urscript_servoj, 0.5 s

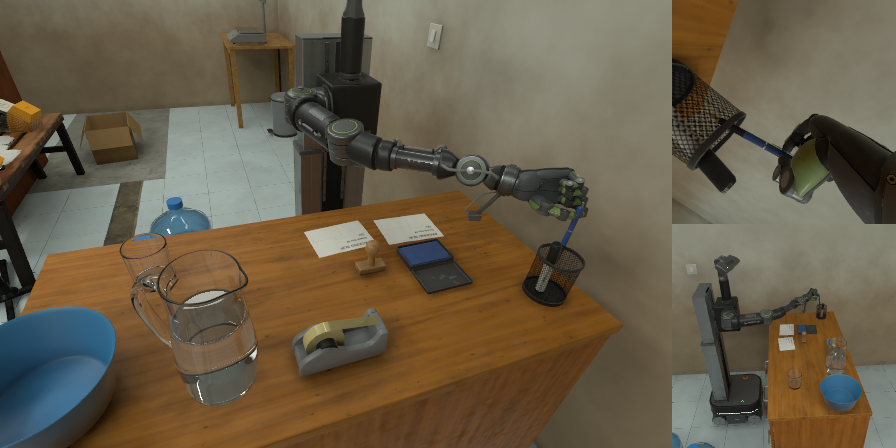R joints 86 -5 101 40 -124 -7 -65, 727 204 177, 99 8 -7, -7 100 2, 1, tips 19 38 96, 22 60 96, 7 49 62, -12 47 56, -25 44 51. Torso joints 652. Camera 1099 -421 531, -77 29 -57, 33 94 4
servoj([1.4962, -0.0886, 1.7633, 0.6906, -2.1571, -0.1154, -1.1280])
rq_move(253)
set_thumb([0.019, 0.038, 0.096])
set_index([0.022, 0.060, 0.096])
set_middle([0.007, 0.049, 0.062])
set_ring([-0.012, 0.047, 0.056])
set_little([-0.025, 0.044, 0.051])
set_torso([0.652])

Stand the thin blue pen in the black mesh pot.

servoj([1.3708, -0.1115, 1.8139, 0.6502, -2.2893, -0.0415, -1.1248])
rq_move(254)
set_thumb([0.020, 0.044, 0.093])
set_index([0.023, 0.055, 0.093])
